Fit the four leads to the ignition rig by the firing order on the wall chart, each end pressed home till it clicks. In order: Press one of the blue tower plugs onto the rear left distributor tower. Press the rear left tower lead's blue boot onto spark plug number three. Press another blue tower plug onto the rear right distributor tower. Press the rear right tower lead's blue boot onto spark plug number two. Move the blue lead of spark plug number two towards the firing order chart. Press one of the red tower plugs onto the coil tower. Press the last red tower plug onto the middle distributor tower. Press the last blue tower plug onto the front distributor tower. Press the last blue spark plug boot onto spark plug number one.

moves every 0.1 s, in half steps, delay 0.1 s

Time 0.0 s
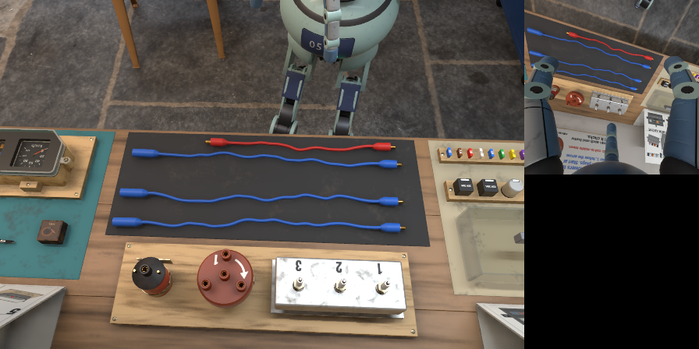C562 R519602368500600500596500473142t500418647i571541647m429541647e541546452

hold
B503502506
B511508520
B521516538
B529522551
B532525558
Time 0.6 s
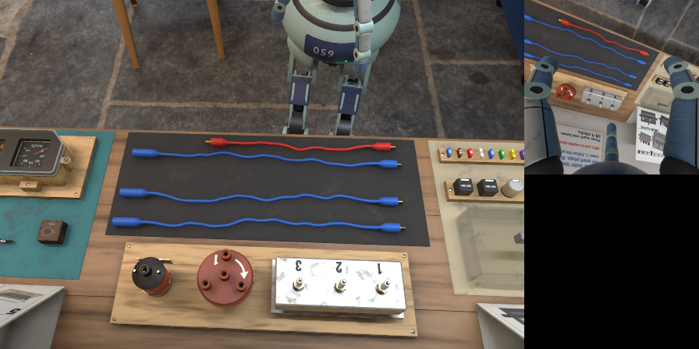C562 R530602359500600500598500480142t500418647i571541647m429541647e544546447

B531525558
B526520547
B517513531
B507505514
hold
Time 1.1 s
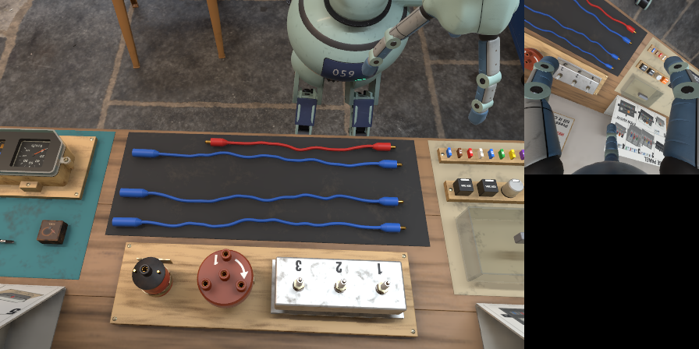C562 R557602341500600500600500497142t500418647i571541647m429541647e557546429

hold
hold
hold
hold
hold
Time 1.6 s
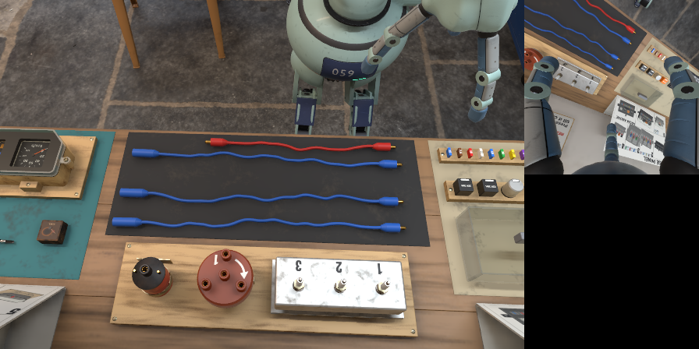C562 R556602342500600500600500497142t500418647i571541647m429541647e557546430

hold
R501522493501508499500t500512500i490494500m510494500
R505550483501518499500
R508578474504532498500t500510499i491495499m509495499
R510596469506546497500t500507499i491495499m509495499
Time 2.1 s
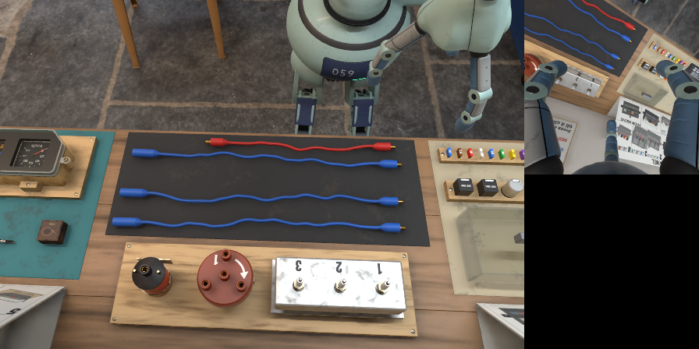C562 R557609340501600501599499488125t500429647i561535647m439535647e557547428

R510606466505558494500t500506500i490495500m510495500
R509604464505562494500t500505500i490494500m511494500
R507602466505566494500t500506500i489494500m511494500
R509606464507570496500t500507500i490494500m510494500
R509606464507572493500t500508500i490494500m510494500
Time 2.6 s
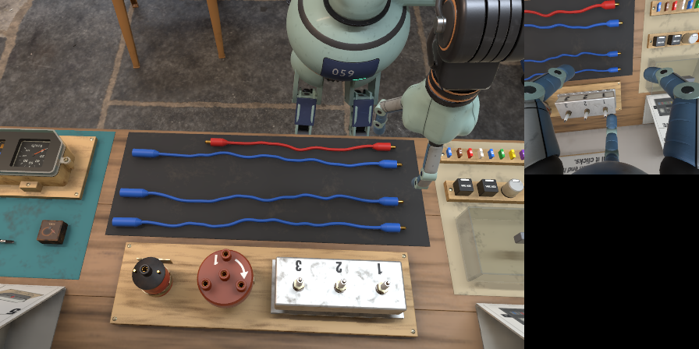C562 R560638330507600505576498435096t500439646i546527647m454527647e556553414

R507604466505572494500t500509500i490494500m510494500
R509606467505572494500t500509500i490494500m510494500
R509606467505570494500t500509500i490494500m510494500
R509606467505566494500t500511500i490494500m510494500
R509602470505556494500t500512500i489494500m511494500
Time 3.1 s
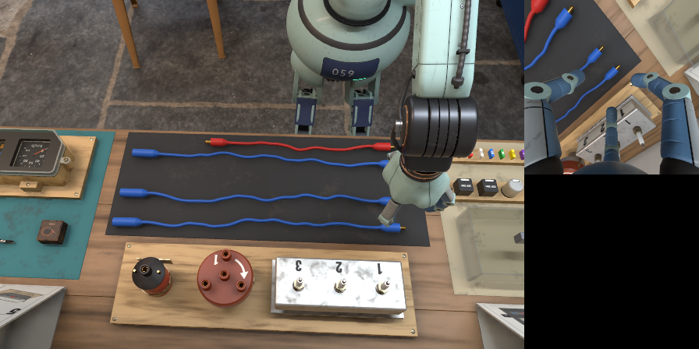C562 R563668321516599505519502402064t500453647i532518647m469518647e555564398

R506580479503534497500t500512500i495498500m504497500
R502554486499514499500t500512500i495497500m504497500
R501528493i499499500m501499500
Rt500505498i489494496m511494496
Rt500504500i499499500m501500500
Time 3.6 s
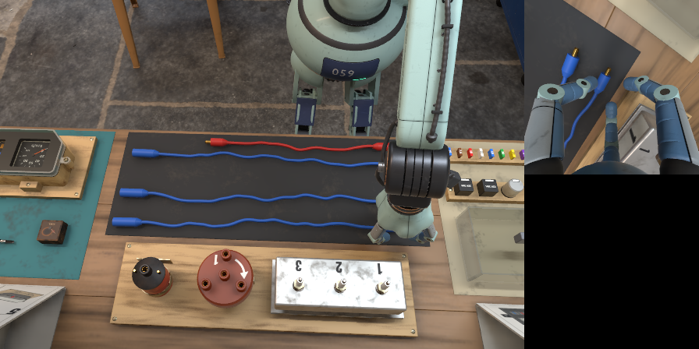C562 R564684317519598503497503400039t500471646i523513647m477513647e554574388

Rt500507498i492496497m508496497
Rt500494501i493496501m507496501
hold
Ri494496501m507496501
Ri497498501m504498501
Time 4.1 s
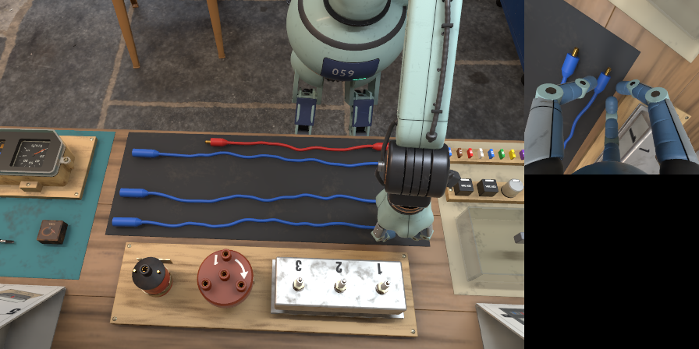C562 R564684317519598503498503400025t500468646i513508646m487508646e554574389

hold
hold
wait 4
R499510504500502500500
R496522507
R497528506500502500500
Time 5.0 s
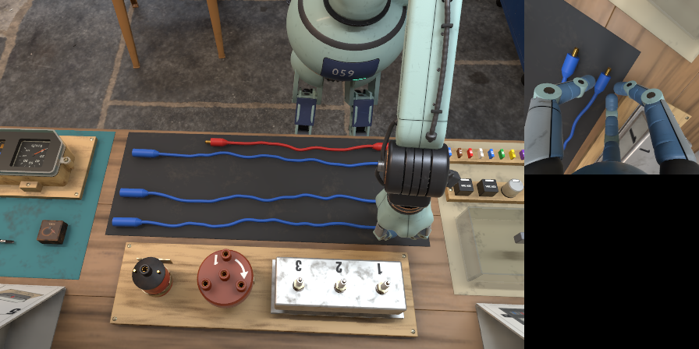C562 R564684317519598502497503400022t500466647i511506647m490506647e554574389

R499528501
R501522499
R500516500
R500508500
hold
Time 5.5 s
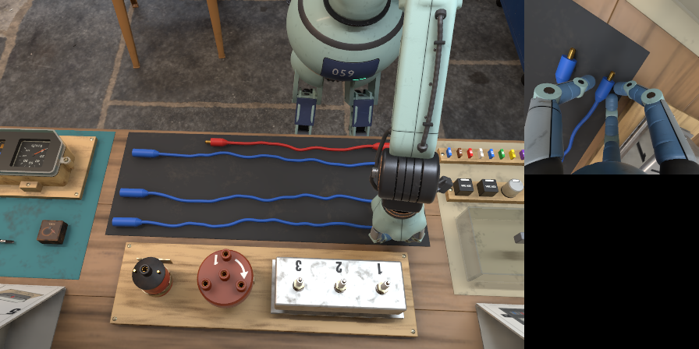C562 R564691318519598502496503400022t500466647i511506647m490506647e554576386

Rm499500500
Rm498500500
Rt500510500m497500500
Rt500508504
Rt500508503m497501501
Rt500509502m498501502
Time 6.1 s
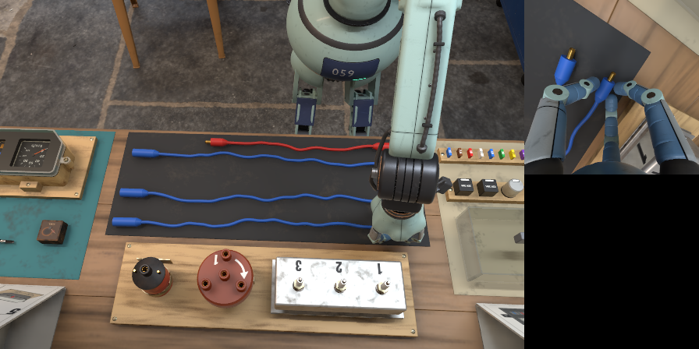C562 R564691318519598502496503400018t500473649i511506647m489506646e554576386

Rt500510501m500500501
R500504497500500500500t500511500m502499500
R500506497t500516497m504498499
Rt500523492i499499499m505497498
Rt500528487i499498499m506495497
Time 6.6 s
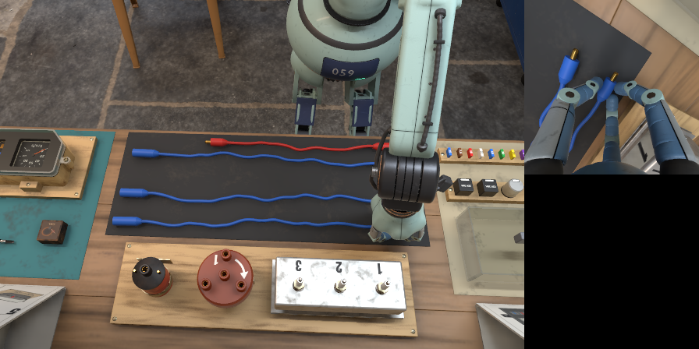C562 R564690319519598503496504400016t500479652i511507647m489508648e554576386

Rt500528486i498495498m506492496
Rt500528485i498491497m505486494
Rt500527484i497487496m504483494
hold
R501500496
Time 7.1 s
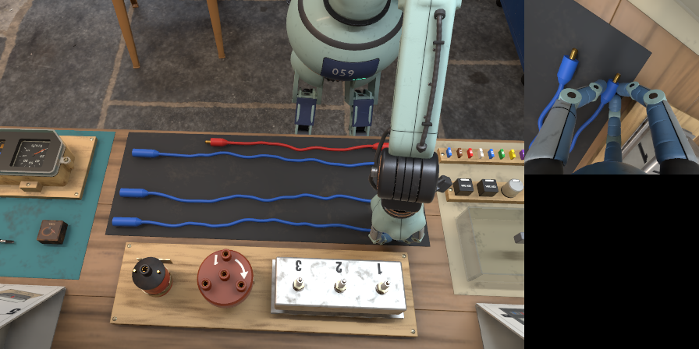C562 R564691318519598503496504400014t500484650i511510647m491512647e554576386

R500480497492494503500
R496456499482488508500
R485426502468478514500
R472412498457468520500
R460414496453464527500
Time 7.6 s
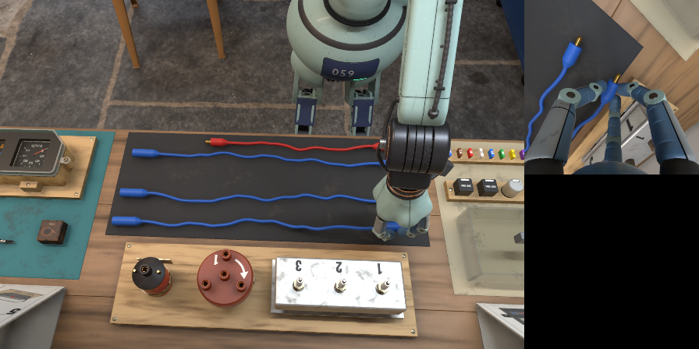C562 R561679317513598487509486402014t500484649i511510647m490512647e555568394

R452430493454464531500
R443440488454462534500
R437450485457462537500
R430458484459466541500
R424466481460472540500
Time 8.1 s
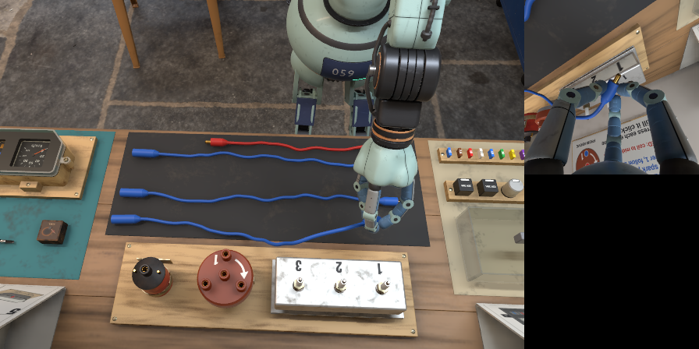C562 R546661313496585448551457425014t500484649i511510647m490512647e554554413

R416472476459480538500
R407480473460484540500
R401488471462480547500
R400494469465474555500
R403502464469474559500
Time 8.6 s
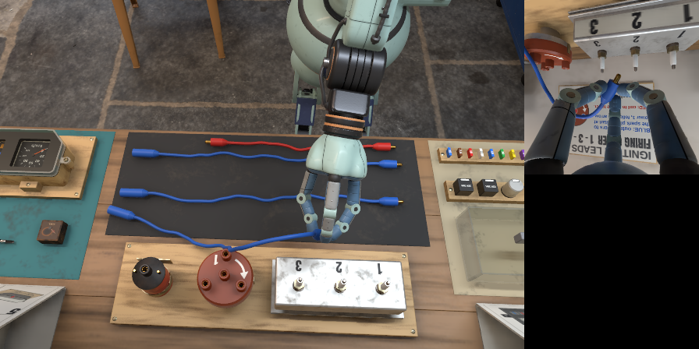C562 R522654304483556419581461456014t500485649i511511647m490512647e549554414

R401510459471476560500
R402522452472480556500
R409530448475486548500
R432532453483492530500
R461528466
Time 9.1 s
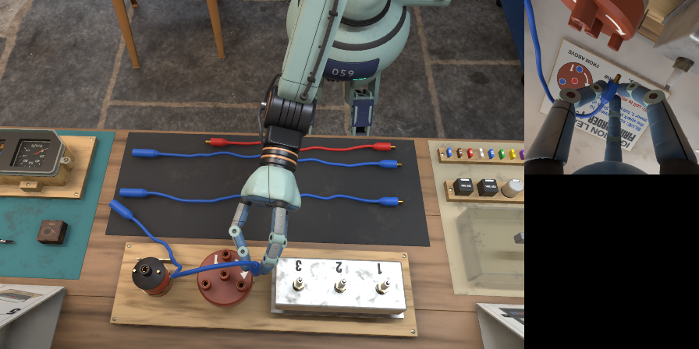C562 R497657292480524405598498479014t500485649i511511647m490512648e535569397

R481518482
hold
hold
hold
hold
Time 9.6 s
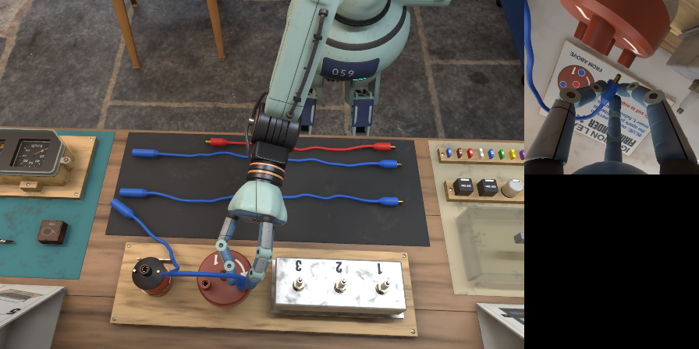C562 R494660288480522404598500480014t500485649i511511647m490512648e531575393

hold
hold
R499504501
R497506506497500500500
R495508509
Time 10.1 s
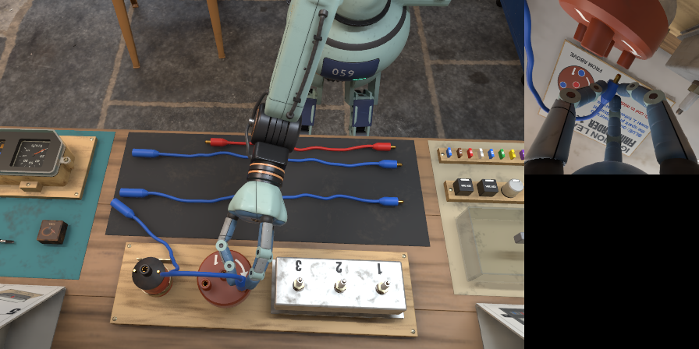C562 R494661289480522404598500480014t500485649i511511647m490512648e531575393

R496508507
R499510501
R500512500
R500512500
R500510500500500503500
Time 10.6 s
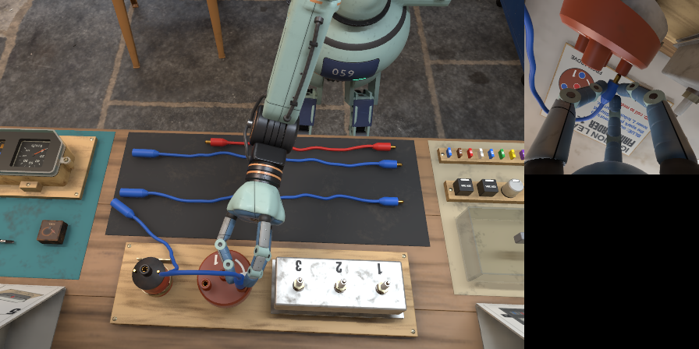C562 R493663290480521404598500480014t500485649i511511647m490512648e529577392

R500510500503498506500
R500512497506498508500t500513495i500491499m500489498
R499514499509498508500t500519492i500486498m500485496
R499516499510498507500t500521491i499484498m503483495
R499516499509498505500t500524488i498484497m506482492
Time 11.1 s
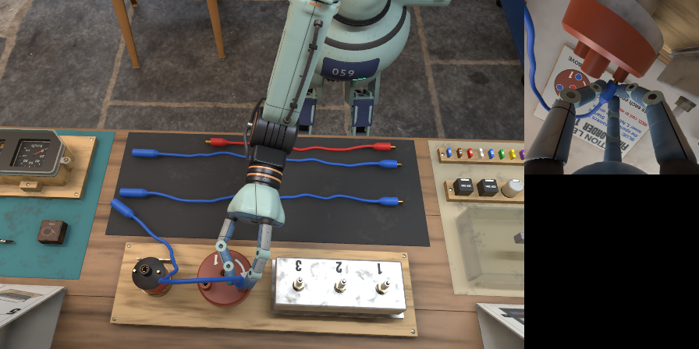C562 R493666290480524405598507482015t500483650i508511647m487510648e529577391

R499518499509498505500t500527485i498484496m509481491
R499518499507498504500m509481491
R500512497
R501508499506500500500
hold
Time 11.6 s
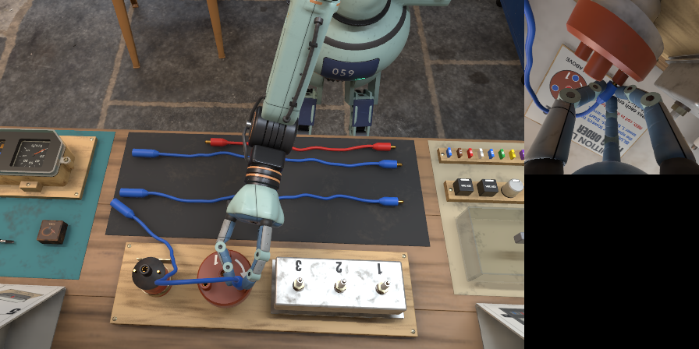C562 R493666290481527406598511483014t500483650i506511647m486508648e529577391

hold
hold
R500510497508500497500
R500510497514500497500
R500512497514500500500
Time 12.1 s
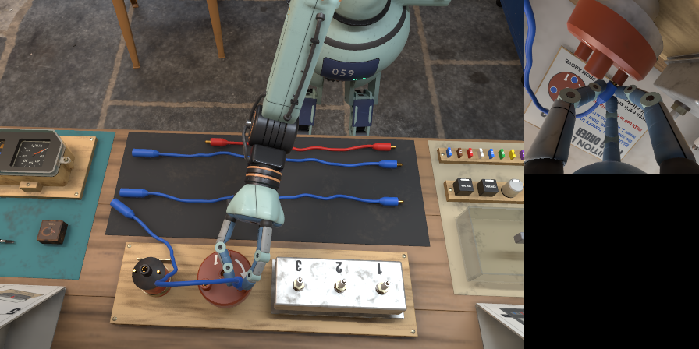C562 R493666290481532407598512484014t500483650i506511647m486508648e530575392

R499516499514500500500
R499518499513500498500
R500522500511500497500
R500524500510500495500
R500524500508502494500
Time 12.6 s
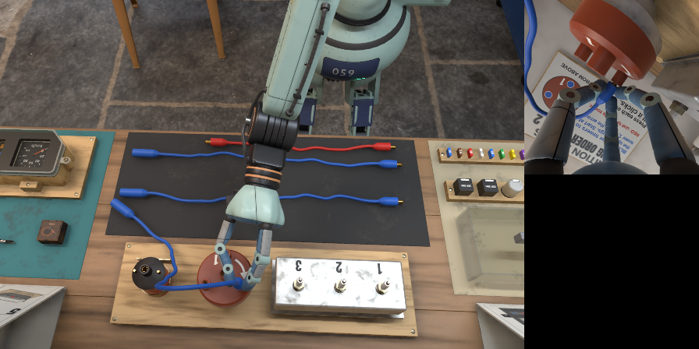C562 R493667289481538409598513485014t500483650i505511647m486508648e531574393

R500520500
R498502496499498501500
R498502496499498501500
R500504497
hold
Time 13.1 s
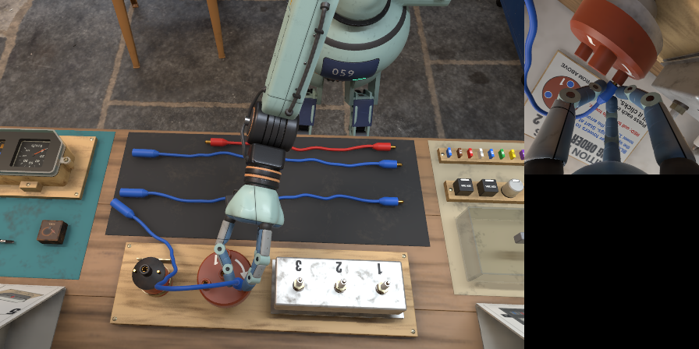C562 R493666289481538409598513485014t500483650i506511647m486508648e531574394

hold
hold
R501506499494500503500
R503508500481500509500
R504510501478500512500
R503510500488500507500
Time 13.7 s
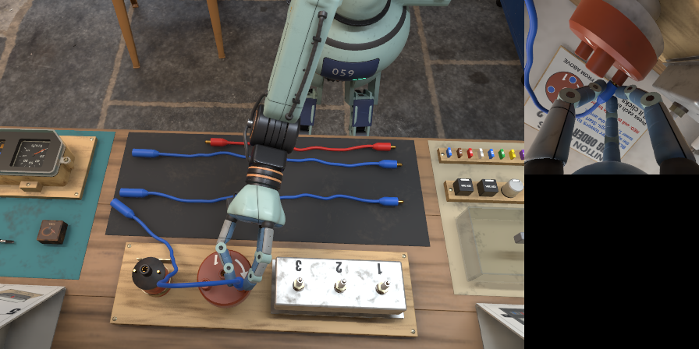C562 R493667290480529406597516484014t500483650i506511647m486508648e530575392

R501512499496500502500
R500514497
R500518497
R500520497
R500520497
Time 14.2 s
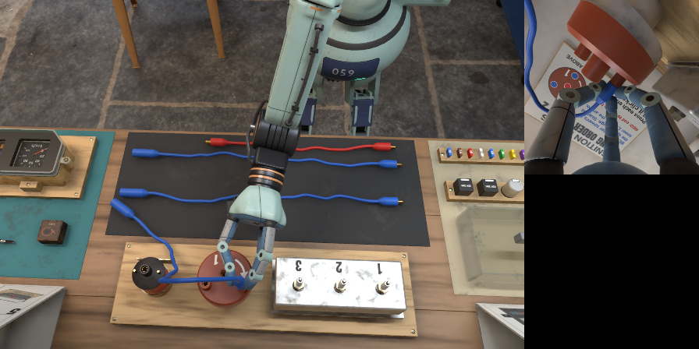C562 R493668290479524405597517483014t500483650i505511646m486508648e529578390

R500522497
R501524496
hold
R498502496501500499500
hold
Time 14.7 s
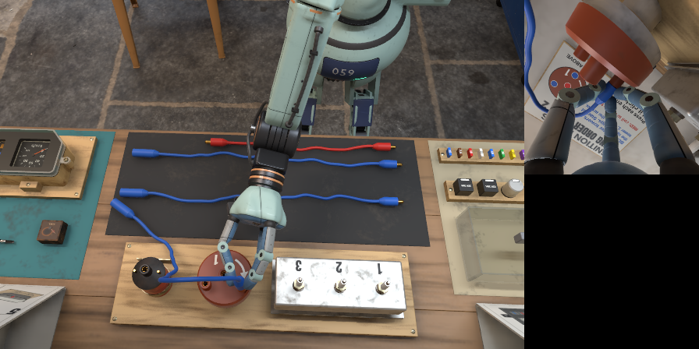C562 R493668290479523405597517482014t500483650i504510646m485507648e529579389

hold
hold
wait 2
R500502497504500498500
R500500497
hold
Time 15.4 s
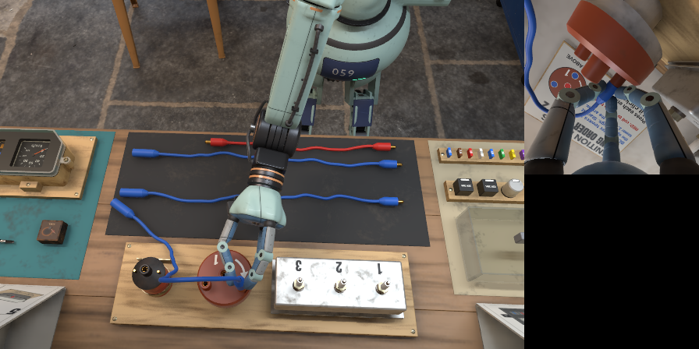C562 R493667290479524405597517483014t500483650i505511647m486508648e530578390

hold
R501498496t500505498i502498500m502499499
R503496500t500500499i499500500m500499500
R505490521t500498500i502501500m498500500
R502484548t500497500i503502500m496501500
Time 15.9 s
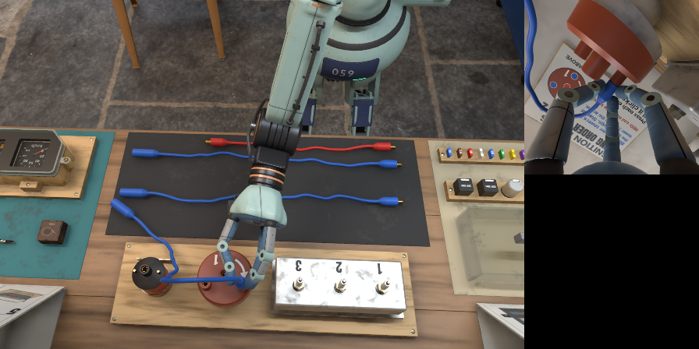C562 R494667290479525406597517483016t500481650i506511647m487509648e530577391

R493480584501504493500t500492499i510504500m491504499
R482478601502510483500t500491498i514504500m491505499
R475484586503522459500t500495497i512501500m494503499
R471490566501534435500t500499498m498501500
R471496549499542425500t500501499i504499500
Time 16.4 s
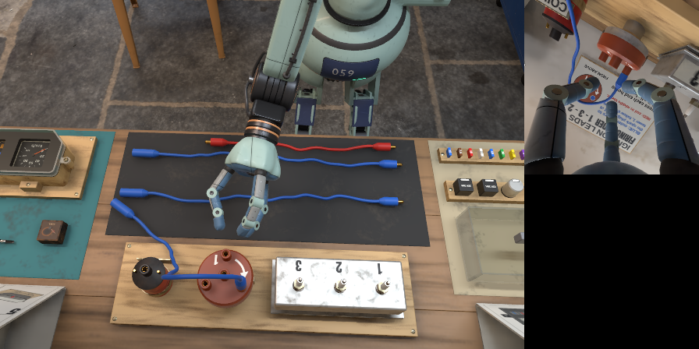C562 R489662311474532409596495471036t500473647i520514647m477513647e530566402

R467498541499548425500
R470500535496550428500t500501500
R469500531493552428500
R467502527492554432500
R468504525491558434500
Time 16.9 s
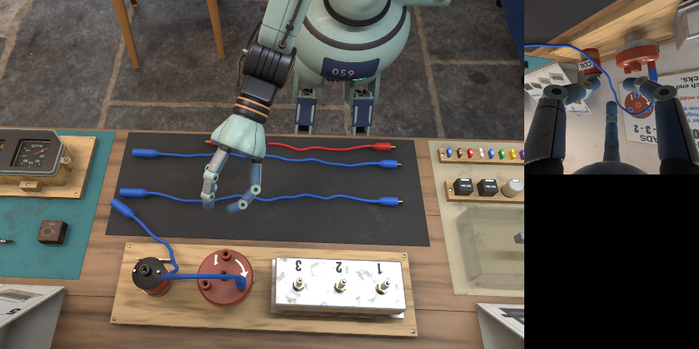C562 R480662322464551422550440438036t500474647i522513647m477513647e534559410

R470502521488560434500
R468504519487562438500
R467506518485564440500
R467506518487564444500
R457508520498562452500
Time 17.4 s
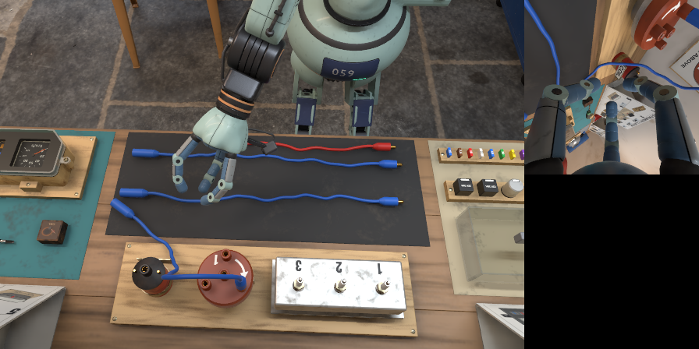C562 R471664328459567438470426440036t500474647i522513647m477513647e534557413

R446510520509560459500
R448512517503564459500
R458508513492572459500
R464508513487578461500
R468508508485578464500
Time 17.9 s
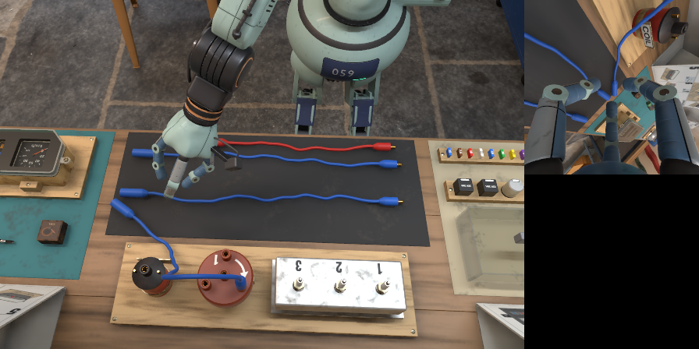C562 R459667333459583463416450480036t500474647i522513647m477513647e529560410

R466510507485582467500
R466512507486582468500
R468512505486582471500
R468512503486584474500
R468512503486586476500
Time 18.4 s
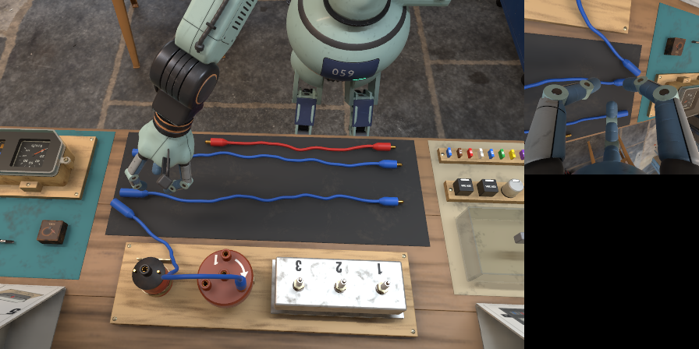C562 R450671335465592481418480553036t500474647i522513647m477513647e522567405

R466514501488586478500
R466516501488588481500
R466516498489588482500
R466516498491588483500
R465520497491588486500
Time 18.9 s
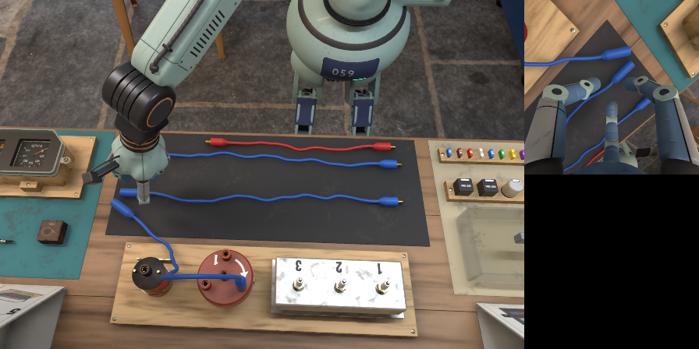C562 R442675336476597497482499598036t500474647i522513647m477513647e513579399

R463524493491590489500
R467526488494584492500
R471532481496556496500
R477534475497524500500
R487522482
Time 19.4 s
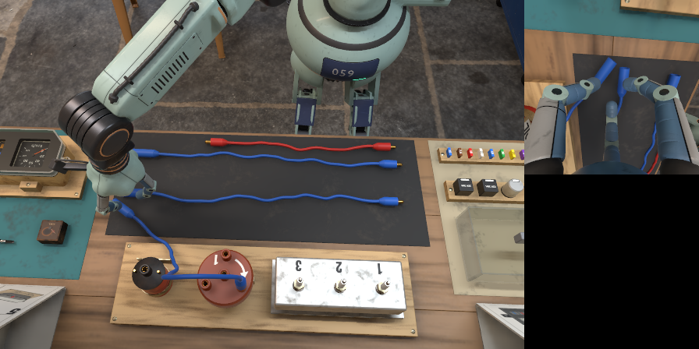C562 R433682333484599505548503588036t500474647i522513647m477513647e502599393

hold
R500500500500500500500
hold
hold
Rt500492500i492495500m508495500
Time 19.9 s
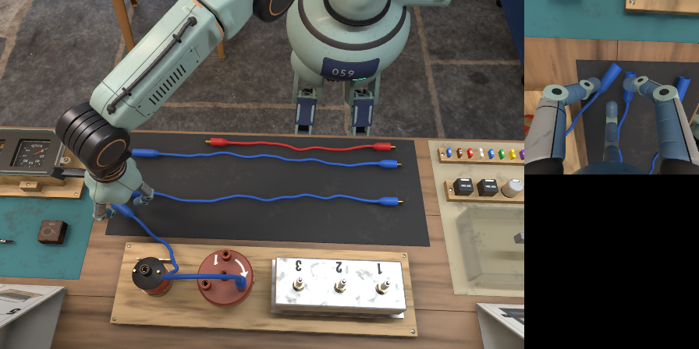C562 R432684331485599505549503587036t500474647i522513647m477513647e500606391

Ri493495501
Ri492495500m509495500
Ri494497499m506497499
Ri496498499
hold
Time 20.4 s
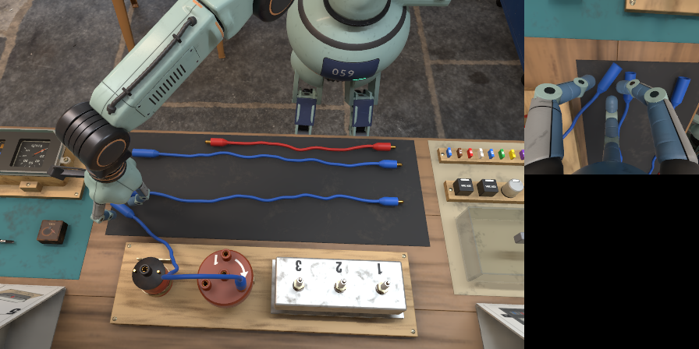C562 R432684331484599505549503587027t500466647i513508647m487508647e500606391

hold
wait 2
R500508503
R500518506497498500500
R499526504
R500528503
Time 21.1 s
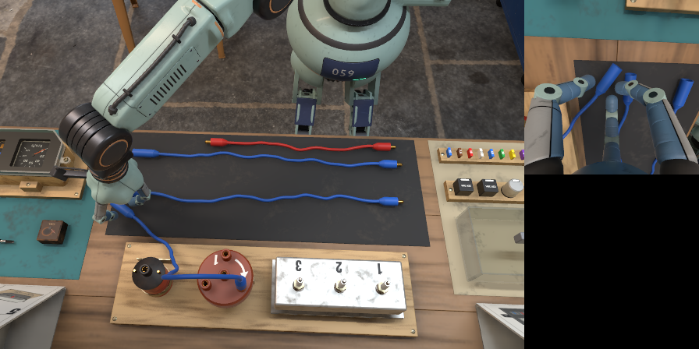C562 R432686332484599504549504587025t500466647i512507646m488507647e500605392

R500526500
R500516500
R500508500
hold
hold
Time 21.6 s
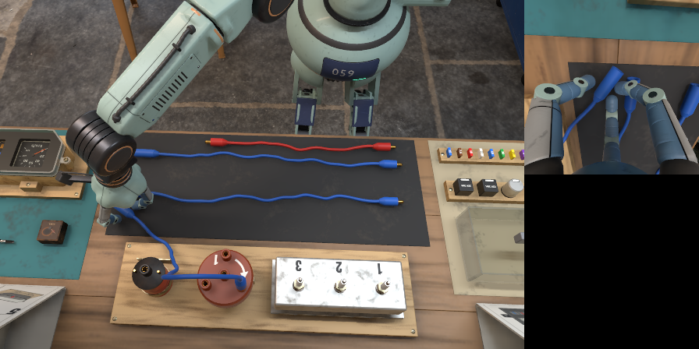C562 R432691332484599504549504587024t500466647i512506646m488507646e500606391

Ri500501501
Rt500510500
Rt500508503
Rt500508503
Rt500510501i501502500
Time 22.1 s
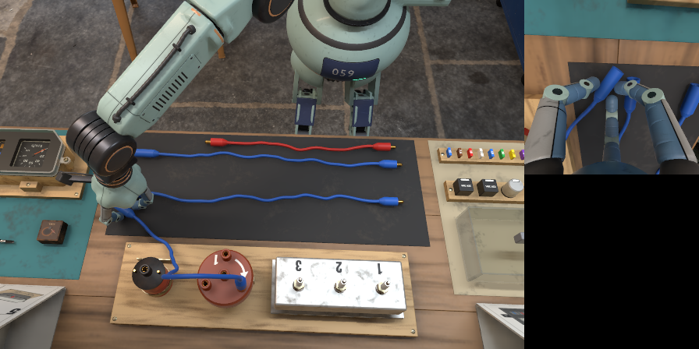C562 R432691332484599504549504587020t500473649i511506647m488507646e500606391

Rt500510501i501503500
Rt500511500i501502500
Rt500514498m500498500
Rt500520493i500497499m500497500
Rt500526488i500493499m500495500
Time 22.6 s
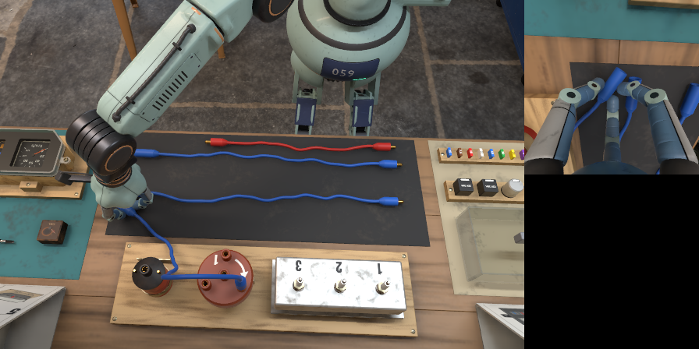C562 R432691332484599503548505587017t500481652i512511647m488509647e500606391

Rt500528486i500489498m500491499
Rt500527484i499485497m500487497
Rt500527484i497483496m501484496
hold
hold
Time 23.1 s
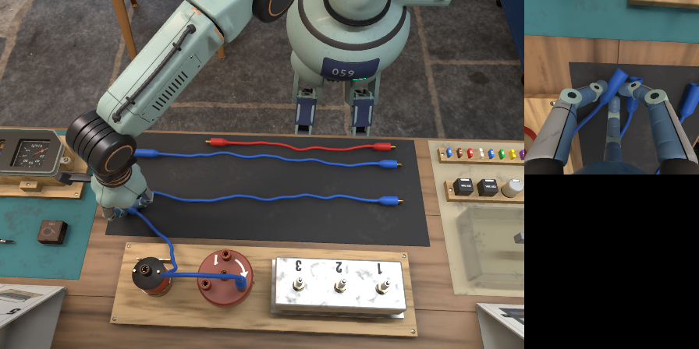C562 R432691332484599503549505587016t500485650i512512647m488512648e500606391

hold
hold
hold
R503482500494504495500
R513456498485506486500
